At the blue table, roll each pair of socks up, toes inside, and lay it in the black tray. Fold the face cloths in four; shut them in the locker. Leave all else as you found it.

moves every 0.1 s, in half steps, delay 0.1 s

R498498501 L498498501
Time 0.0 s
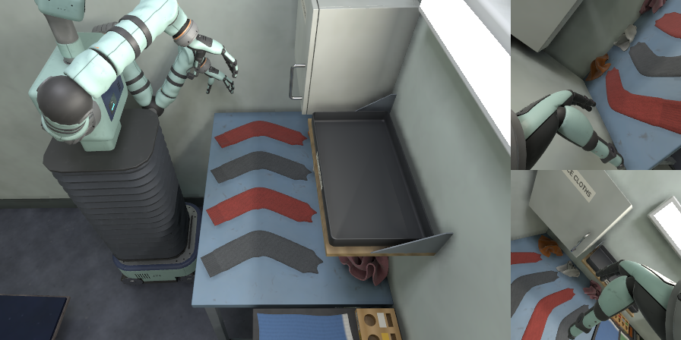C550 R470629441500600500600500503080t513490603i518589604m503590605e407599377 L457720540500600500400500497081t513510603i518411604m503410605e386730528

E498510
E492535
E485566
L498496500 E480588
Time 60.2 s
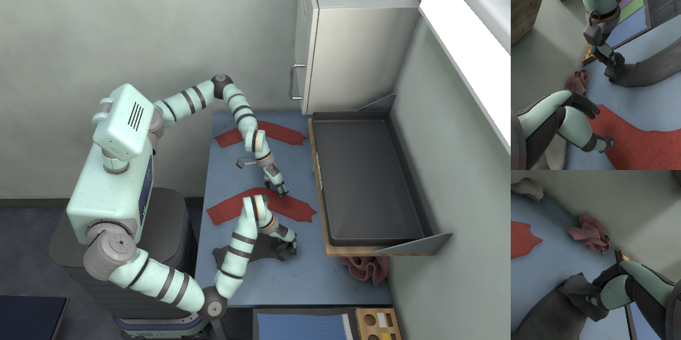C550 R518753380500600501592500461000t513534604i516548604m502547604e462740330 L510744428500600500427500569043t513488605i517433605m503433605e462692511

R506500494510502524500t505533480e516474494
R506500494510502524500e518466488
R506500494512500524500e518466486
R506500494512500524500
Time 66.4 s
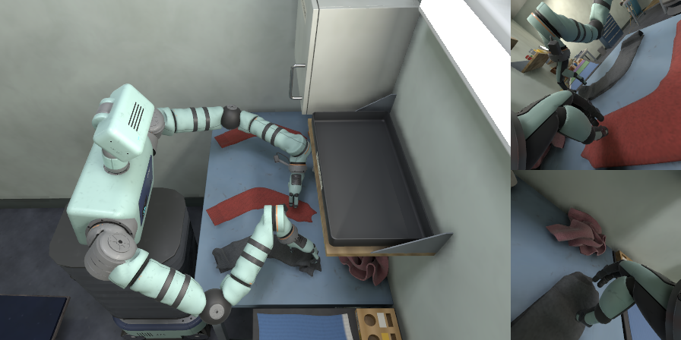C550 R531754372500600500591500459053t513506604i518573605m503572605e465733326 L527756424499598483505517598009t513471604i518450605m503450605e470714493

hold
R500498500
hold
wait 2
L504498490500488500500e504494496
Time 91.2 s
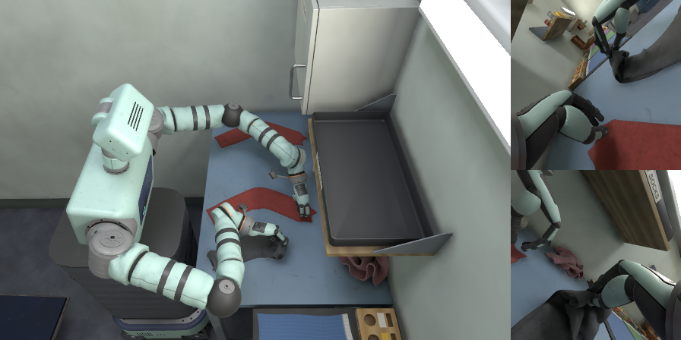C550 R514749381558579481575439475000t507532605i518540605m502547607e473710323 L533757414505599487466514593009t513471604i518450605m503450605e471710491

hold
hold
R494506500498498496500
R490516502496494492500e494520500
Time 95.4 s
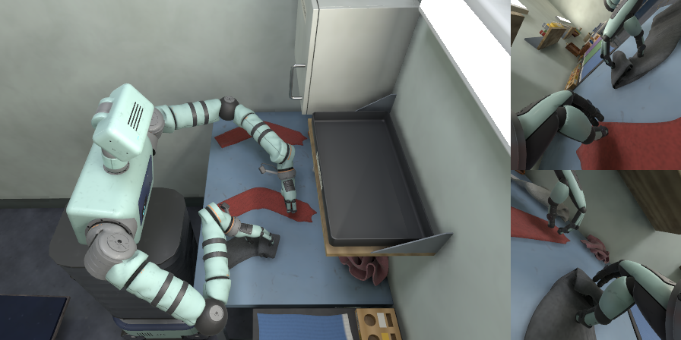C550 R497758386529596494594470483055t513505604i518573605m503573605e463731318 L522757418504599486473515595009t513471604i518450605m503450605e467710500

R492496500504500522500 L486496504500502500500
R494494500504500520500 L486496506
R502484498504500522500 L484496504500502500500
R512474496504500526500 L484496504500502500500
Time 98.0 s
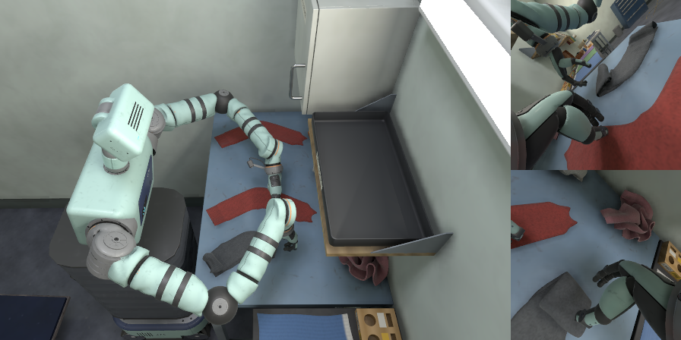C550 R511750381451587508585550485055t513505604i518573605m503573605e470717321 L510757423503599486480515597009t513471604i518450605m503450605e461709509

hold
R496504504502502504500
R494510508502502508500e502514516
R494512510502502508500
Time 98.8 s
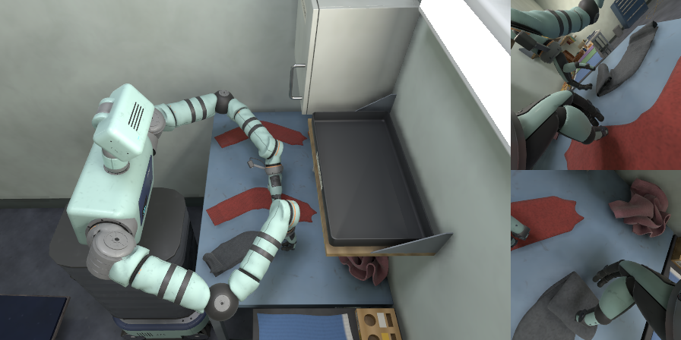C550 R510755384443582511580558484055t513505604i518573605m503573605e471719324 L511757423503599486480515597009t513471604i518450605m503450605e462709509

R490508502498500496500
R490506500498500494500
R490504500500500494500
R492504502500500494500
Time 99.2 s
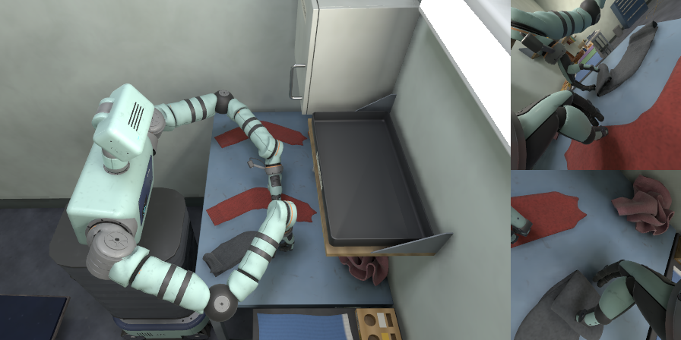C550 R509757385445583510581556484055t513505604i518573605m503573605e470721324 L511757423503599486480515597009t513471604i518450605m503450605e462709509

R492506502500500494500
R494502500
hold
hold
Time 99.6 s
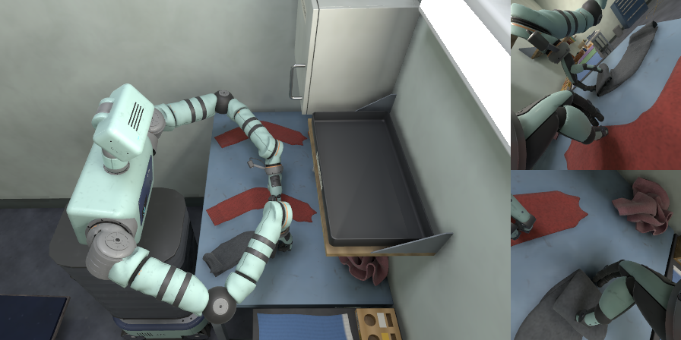C550 R508759385448585511583553484055t513505604i518573605m503573605e469723323 L511757423503599486480515597009t513471604i518450605m503450605e462709509

hold
R496498500t500507500i500495500m500495500
R496500500498500498500
R494500500i500495500m500495500
R494500500500500498500t500505500i500495500m500495500
R496500500t500504500i500495500m500495500
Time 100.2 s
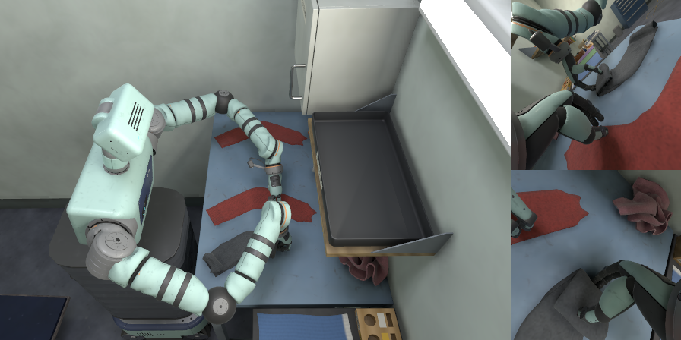C550 R507759385449585510584552483044t513511604i518568605m503568605e469723323 L511757423503599486480515597009t513471604i518450605m503450605e462709509

R496500500500500498500t500504500i500495500m500495500
R494500500t500504500i500495500m500495500
R494500500500500498500t500504500i500495500m500495500
R496500500i500495500m500495500
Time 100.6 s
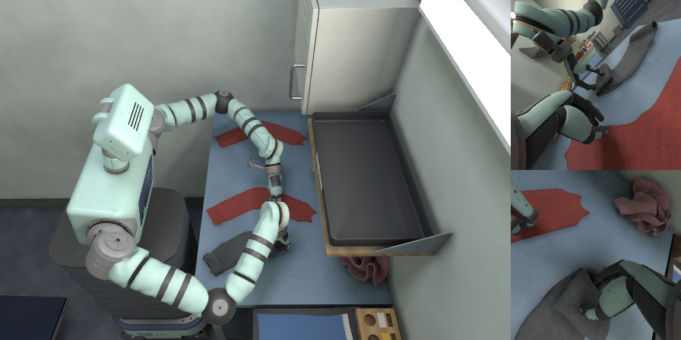C550 R506760385450586510584551483033t513516604i518562605m504562605e469724323 L511757423503599486480515597009t513471604i518450605m503450605e462709509

R496500500500500498500t500504500i500495500m500495500
R496500500i500495500m500495500
R496500498500500498500t500504500i500495500m500495500
Rt500504500i500494500m500495500
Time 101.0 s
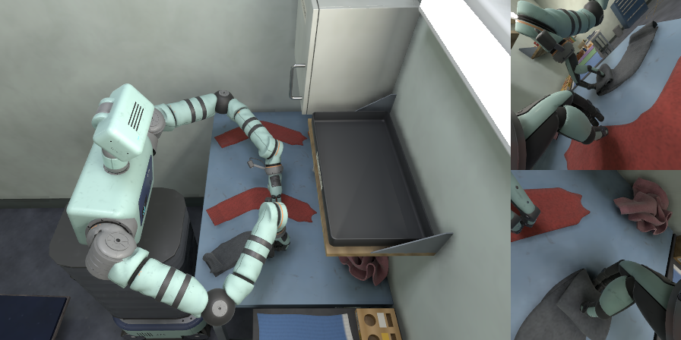C550 R506761385451587510585550483024t513519604i518557605m504556605e468724322 L511757423503599486480515597009t513471604i518450605m503450605e462709509

R496498500500500498500t500504500i500494500m500495500
R496498500498500496500t500504500i500494500m500494500
R496500500t500505500i500494500m500494500
R496500500500500498500t500505500i500494500m500494500
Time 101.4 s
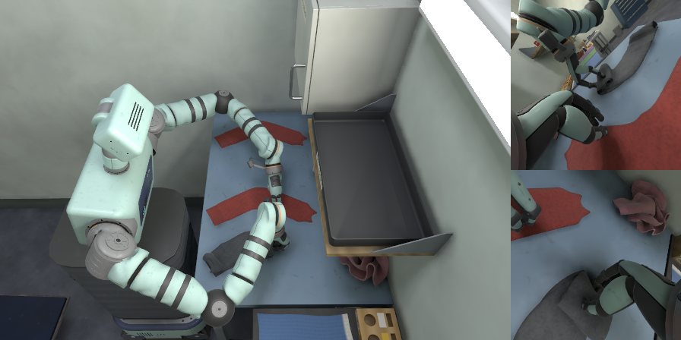C550 R506761385453588509586548483014t513523605i518550606m504550606e468725322 L511757423503599486480515597009t513471604i518450605m503450605e462709509

Rt500505500i500493500m500494500
R496498498500500498500t500506500i500493499m500494499
R496500500t500506500i500492498m500493499
Rt500508499i500493498m500493499
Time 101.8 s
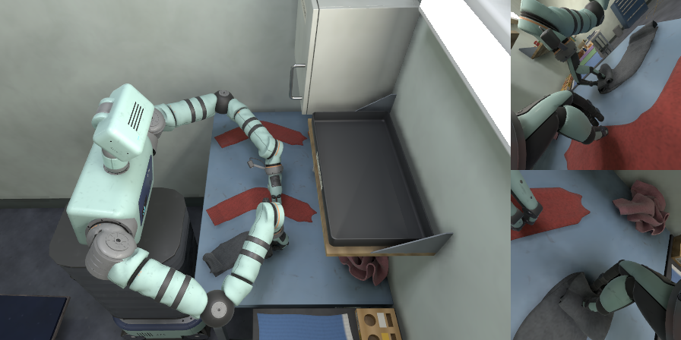C550 R506761385454588509586547483006t513525605i518544606m503544606e468725322 L511757423503599486480515597009t513471604i518450605m503450605e462709509

Rt500506499i500497499m500498499
Rt502520493i498488495m501494496
Rt504534485i497479489m501489493
Rt506541477i496474484m501485491
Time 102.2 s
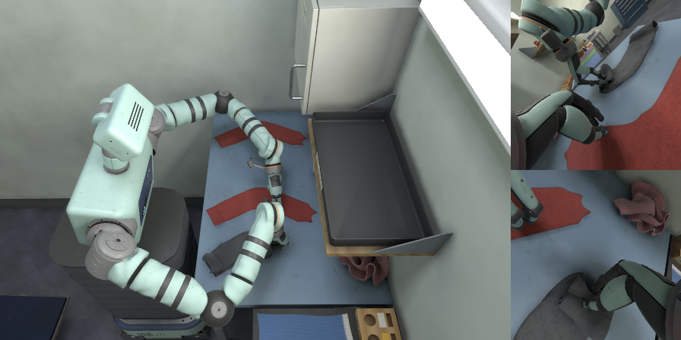C550 R506762386454588509586547483003t512526605i518541605m504542606e468725322 L511757423503599486480515597009t513471604i518450605m503450605e462709509

Ri497475485
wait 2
R496492500498500488500e496510500
R494486500496498478500e492510496
R492482502496496474500e494508494
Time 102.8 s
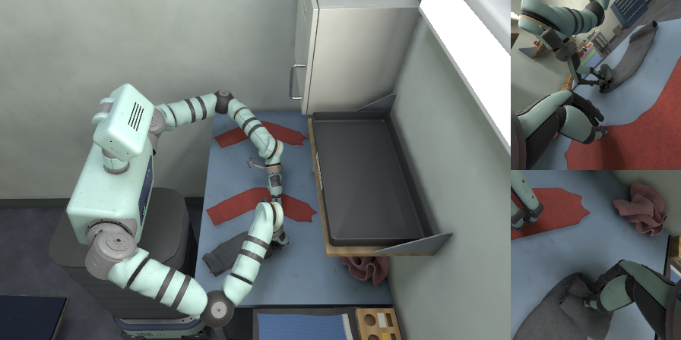C550 R506761385457590508588544483001t513528605i518542605m504542606e467726322 L511757423503599486480515597009t513471604i518450605m503450605e462709509

R492484502496496474500
R494486502496496474500
R494484502496496474500
R492484502494498476500
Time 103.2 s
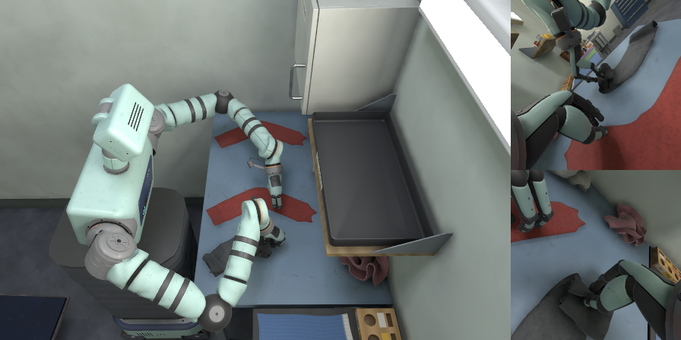C550 R505758386475597504596525484001t513528605i518542605m504542606e466727320 L510757423503599486480515597009t513471604i518450605m503450605e462709509

R492484500494498476500
R492486502498494474500
R490490502498492474500
R488490500498494476500
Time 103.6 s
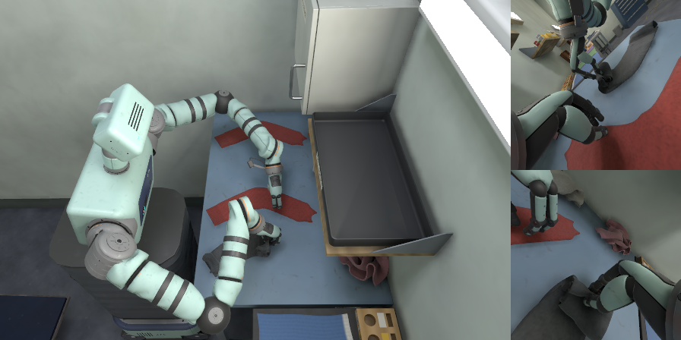C550 R505756386495600501599506487001t513528605i518542605m504542606e465728318 L511757423503599486480515597009t513471604i518450605m503450605e462709509

R488490502498494476500
R488492502498492474500
R488492502498492474500
R486490502498492476500t505539478
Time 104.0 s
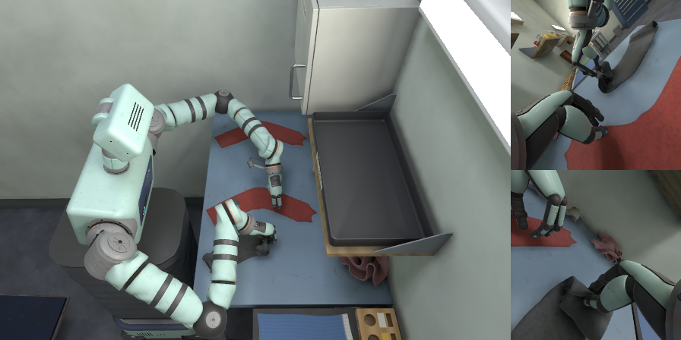C550 R503754386514599500599486492001t513528605i518542605m504542606e462731316 L511757423503599486480515597009t513471604i518450605m503450605e462709509

R488492502500492476500
R488492502500492476500
R488490502498494474500
R488492502498494474500
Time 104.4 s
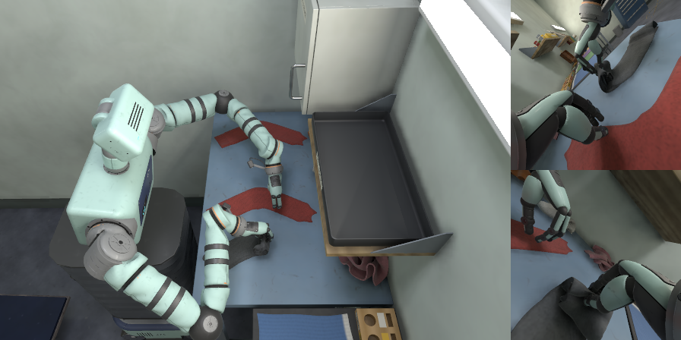C550 R501753387532595501595468498001t513528605i518542605m504542606e460733314 L511757423503599486480515597009t513471604i518450605m503450605e462709509

R488494502498492476500
R484498500500488478500
R478502500502484478500
R474502500504482478500
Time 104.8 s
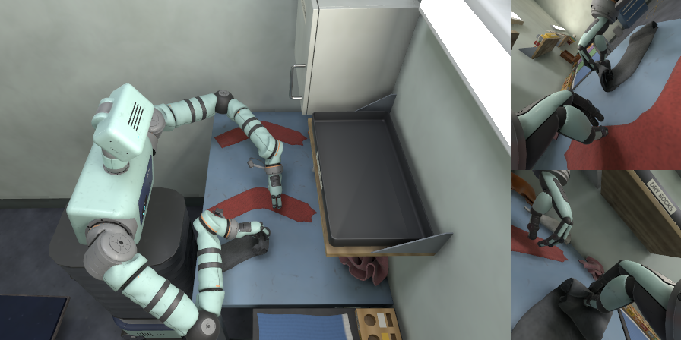C550 R499752387549587502587451505001t513529605i518542605m504542606e458733311 L511757423503599486480515597009t513471604i518450605m503450605e462709509

R474502500504482478500
R476504500502482480500e492476472
R476504500502482482500e494476476
R478504498502484488500
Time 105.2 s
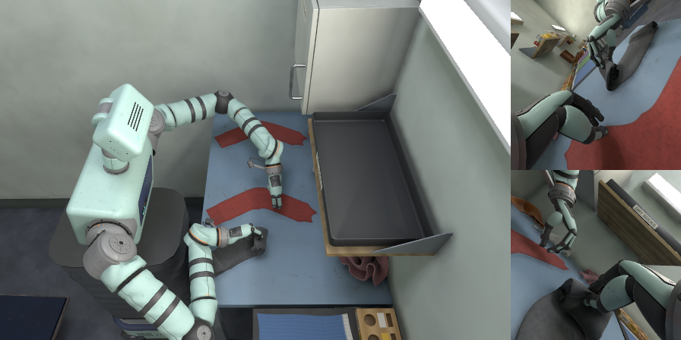C550 R495753388562578512577437515001t513529605i518542605m504542606e455730305 L511757423503599486480515597009t513471604i518450605m503450605e462709509

R480506498502486496500
R482506496500486500500
R484506496500488500500
R482506496500488500500
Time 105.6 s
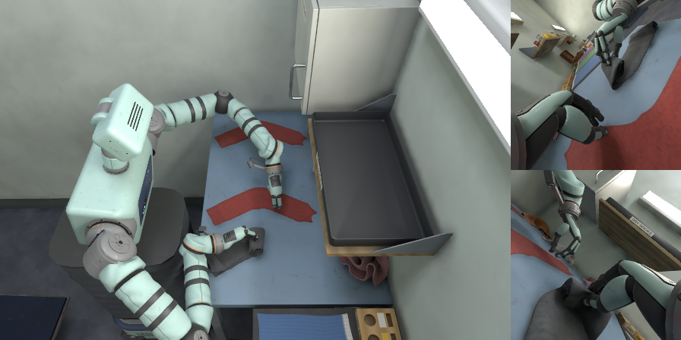C550 R490754388564574520571433522001t513529605i518542605m504542606e453726300 L511757423503599486480515597009t513471604i518450605m503450605e462709509

R482506496500488500500
R490502498
hold
hold
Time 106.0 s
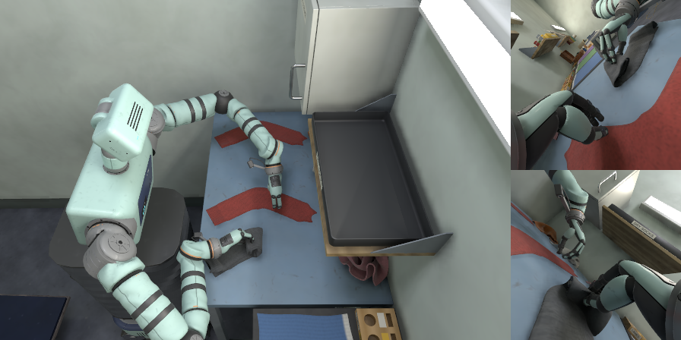C550 R487756387562574525569433527001t513529605i518542605m504542606e452724297 L510757423503599486480515597009t513471604i518450605m503450605e462709509

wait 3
R498498502
R498498504
hold
hold
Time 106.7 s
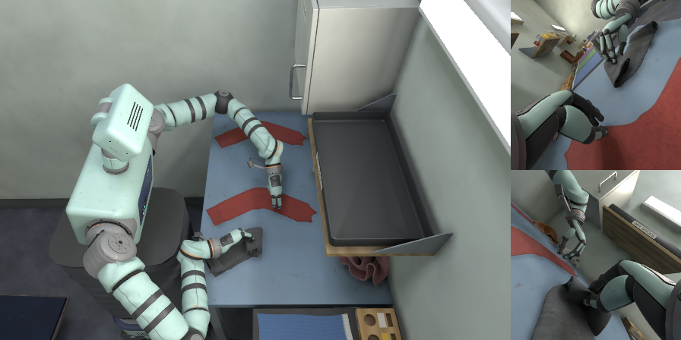C550 R488756387562574525569433527001t513529605i518542605m504542606e452724297 L511757423503599486480515597009t513471604i518450605m503450605e462709509

hold
Re516480506
Re536456514
Re544444522
Re544442528
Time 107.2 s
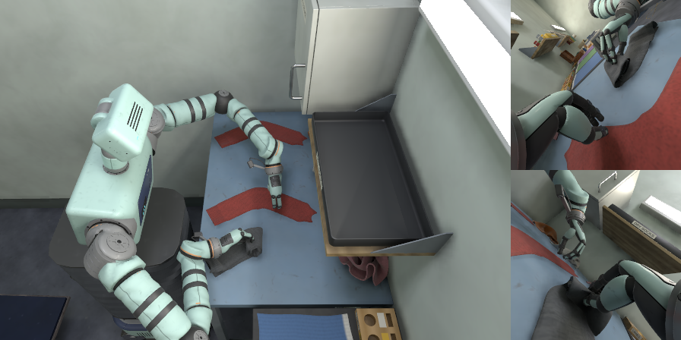C550 R487756387562574525569433527001t513529605i518542605m504542606e456720299 L510757423503599486480515597009t513471604i518450605m503450605e462709509

Re544440534
Re542440538
R498496500e530454532
Re514476516
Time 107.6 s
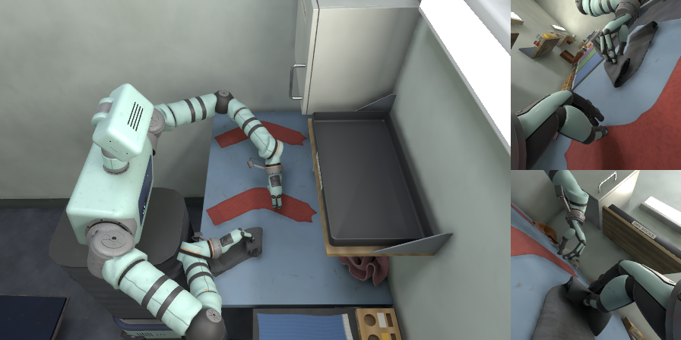C550 R488756387562574525569433527001t513529605i518542605m504542606e465707306 L511757423503599486480515597009t513471604i518450605m503450605e462709509

hold
hold
R496498498496500506500 L492496500
R496498498494500514500t503531485i497481490m500492495 L488496502
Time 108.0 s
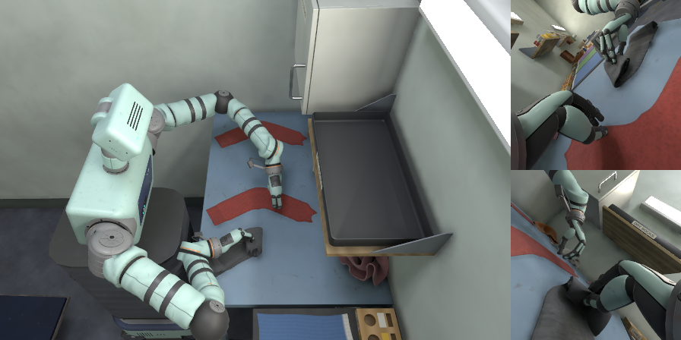C550 R488756387562574525569433527001t513529605i518542605m504542606e467705308 L511757423503599486480515597009t513471604i518450605m503450605e461709509

R496498500494500516500t501507497i500505500m500511500 L488496502500498500500
R494498500494500514500t500481500i500528501m500525500 L490496502
R494500498494500514500t500473500i500529500m501528500 L490496502
R496500498494500516500t500469499i498527498m501523499e506470504 L488498500
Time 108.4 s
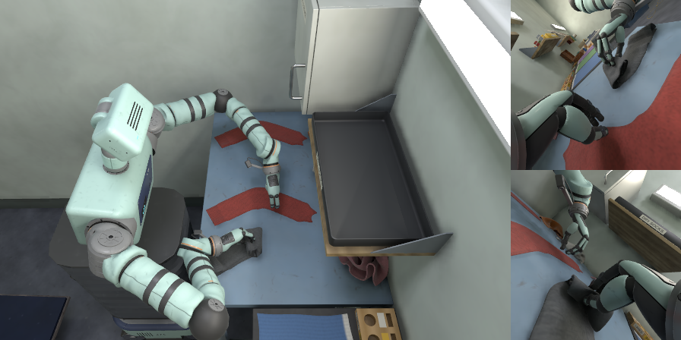C550 R487756387554582521576442530009t513529604i518549606m503551606e467701308 L508757424503599486479515597009t513471604i518450605m503450605e461709511

R496498498494500516500t500484499i499515498m501514499 L488498500500498500500
R496498498494500514500t499495499i500506499 L488496502
R496498498494500514500m500503500 L488494502
R494498498494500516500t500501500 L488496502502498500500
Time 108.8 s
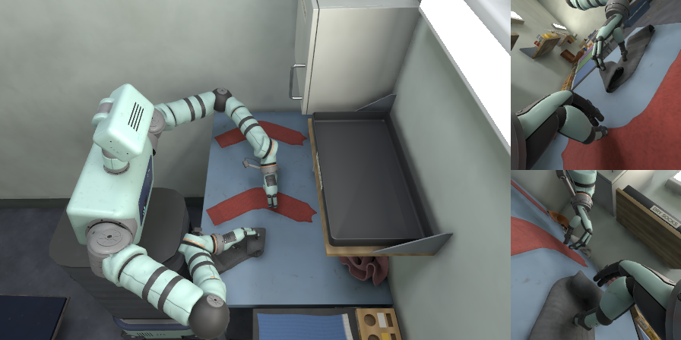C550 R486757386544588517582453533061t513502604i517576605m504575605e468695308 L506757424503599486478515596009t513471604i518450605m503450605e460708512

R494496498494500516500 L490498500
R492496498494500516500e502466506 L490498500
R492496498494500518500 L488496502
R492496498492500518500 L488496502500498500500
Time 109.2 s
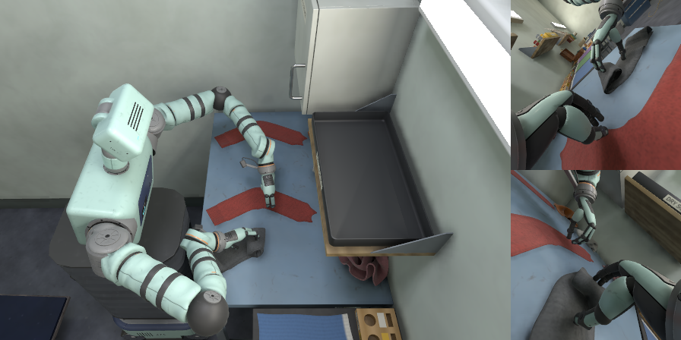C550 R485758386533594513587465535060t513503604i518576605m504576605e468689309 L504757424503599487477514596009t513471604i518450605m503450605e459708513

R492496498492500516500 L488498502
R492496498494500516500 L488498502
R492496498494500518500 L488496500500498500500
R492496498494500518500 L488496500
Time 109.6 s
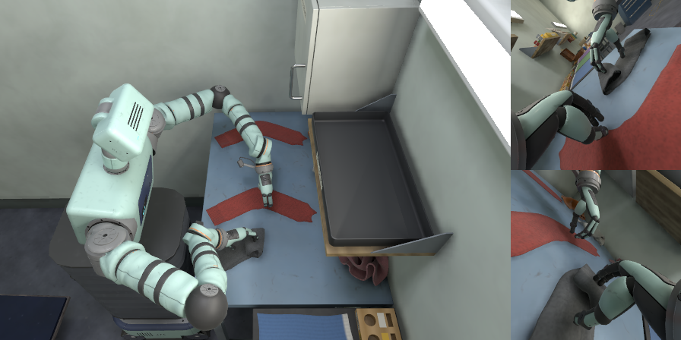C550 R483758385520598508591478536060t513503604i518576605m504576605e468683310 L502757425503599487476514596009t513471604i518450605m503450605e458707514

R492498498492500516500 L490496502
R494496498492500516500 L490498502
R502486502492500518500 L488498500500498500500
R512476504492500520500e494450514 L488496500
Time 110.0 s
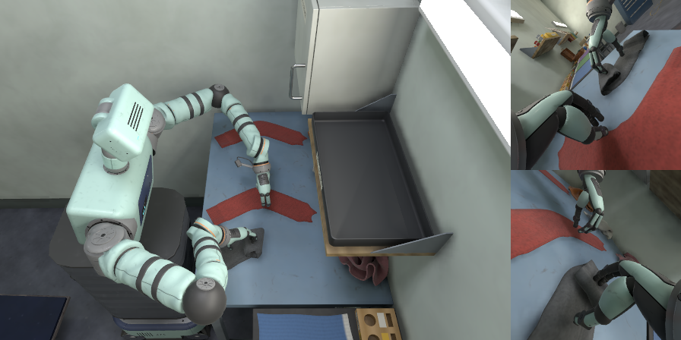C550 R481757385508600503593492537060t513503604i518576605m504576605e467678311 L500757425504599487475514596009t513471604i518450605m503450605e457707515

R514470506492500520500 L488496502
R514470506492500520500 L488498502
R514472508494500520500 L488498500500498500500
R516472508494502518500 L490496500
